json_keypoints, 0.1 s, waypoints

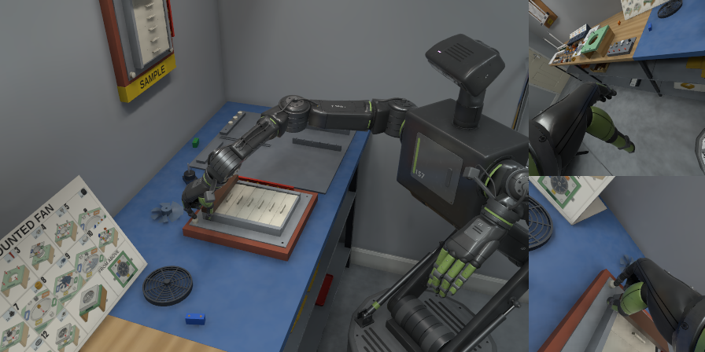R 659 -304 862, -13 -8 -99, 76 -65 -5, 14, tips 15 26 124, 15 68 126, 7 43 74, -10 40 66, -21 40 59. L 321 301 1000, 0 0 -100, -100 0 0, 96, tips 15 12 123, 21 -106 124, 4 -106 125, -13 -107 122, -28 -104 102. Base. Camera 977 775 1744, -36 -74 -56, -89 46 -3
{"right": {"points": [674.2, -294.1, 980.6, 645.6, -293.1, 862.8, 671.5, -315.3, 861.2], "thumb": [15.0, 26.5, 124.2], "index": [15.2, 67.9, 126.4], "middle": [6.7, 43.3, 74.4], "ring": [-9.8, 40.2, 65.9], "little": [-21.5, 39.5, 59.0]}, "left": {"points": [321.8, 300.9, 1120.1, 263.5, 301.0, 1000.2, 379.5, 300.9, 1000.0], "thumb": [15.1, 12.0, 123.1], "index": [21.1, -105.7, 124.2], "middle": [4.0, -106.2, 125.3], "ring": [-12.5, -106.9, 121.5], "little": [-28.1, -104.4, 102.2]}, "base": [0.0, 0.0, 0.000]}

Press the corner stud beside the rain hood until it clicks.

{"right": {"points": [675.7, -294.9, 980.0, 645.3, -292.9, 862.6, 672.0, -315.6, 860.6], "thumb": [15.6, 26.4, 124.2], "index": [15.7, 71.6, 126.9], "middle": [6.6, 43.9, 74.2], "ring": [-9.8, 40.3, 66.1], "little": [-21.3, 40.4, 58.5]}, "left": {"points": [321.8, 300.3, 1120.3, 263.5, 300.4, 1000.4, 379.5, 300.3, 1000.1]}, "base": [-0.2, 0.6, 0.000]}
